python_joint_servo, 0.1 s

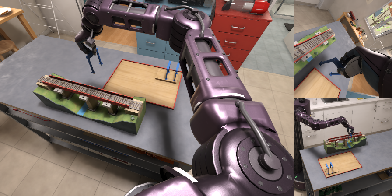R joints 95 40 -90 78 79 -57 2, 640 -165 254, 12 -18 -98, 81 59 -1, 7, tips 13 28 104, 20 48 105, 6 47 105, -8 35 47, -18 35 43. Torso joints 735. Base. Head -37 53. Camera 111 -48 598, 48 -36 -80, -60 -80 0
arm.servo_j([1.650, 0.694, -1.578, 1.365, 1.381, -0.998, 0.031])
arm.gripper.move(0.007)
arm.move_thumb(0.013, 0.028, 0.104)
arm.move_index(0.020, 0.048, 0.105)
arm.move_middle(0.006, 0.047, 0.105)
arm.move_ring(-0.008, 0.035, 0.047)
arm.move_little(-0.018, 0.035, 0.043)
torso.move(0.735)
base.move(0.000, 0.000, 0.000)
head.move(-0.645, 0.919)

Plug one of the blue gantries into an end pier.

arm.servo_j([1.655, 0.535, -1.576, 1.277, 1.336, -1.017, 0.107])
arm.gripper.move(0.000)
arm.move_thumb(0.014, 0.041, 0.099)
arm.move_index(0.019, 0.043, 0.103)
arm.move_middle(0.005, 0.040, 0.101)
arm.move_ring(-0.009, 0.035, 0.047)
arm.move_little(-0.018, 0.035, 0.042)
